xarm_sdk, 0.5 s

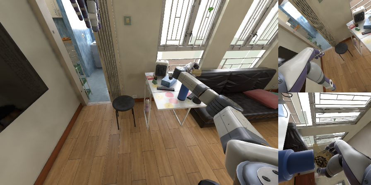R 669 -669 1026, -17 -87 -47, 76 -42 50, 50, tips 15 11 125, 21 77 126, 4 77 125, -13 71 121, -28 72 109. L 485 -6 1349, 0 0 -100, -100 0 0, 96, tips 15 12 123, 21 -106 124, 4 -106 125, -13 -107 122, -28 -104 102. Camera 133 -26 1357, 76 -24 -61, -30 -95 0
right.set_servo_cartesian([669.0, -668.8, 1026.1, 133.2, 46.6, 23.3])
right.set_gripper_position(447)
right.move_thumb(15.4, 11.3, 124.6)
right.move_index(20.8, 76.8, 125.6)
right.move_middle(3.6, 76.6, 125.2)
right.move_ring(-12.6, 71.3, 121.4)
right.move_little(-27.5, 72.2, 109.3)
left.set_servo_cartesian([485.2, -6.1, 1348.6, 180.0, 0.0, -90.0])
left.set_gripper_position(850)
left.move_thumb(15.0, 12.0, 123.1)
left.move_index(21.1, -105.6, 124.2)
left.move_middle(4.0, -106.2, 125.3)
left.move_ring(-12.5, -106.9, 121.5)
left.move_little(-28.1, -104.4, 102.2)

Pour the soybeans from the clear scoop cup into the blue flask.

right.set_servo_cartesian([669.3, -668.2, 1026.8, 132.9, 47.5, 23.1])
right.set_gripper_position(319)
right.move_thumb(15.4, 25.3, 123.6)
right.move_index(20.5, 69.2, 124.7)
right.move_middle(3.8, 71.7, 124.2)
right.move_ring(-12.2, 70.7, 121.6)
right.move_little(-27.4, 72.8, 109.3)
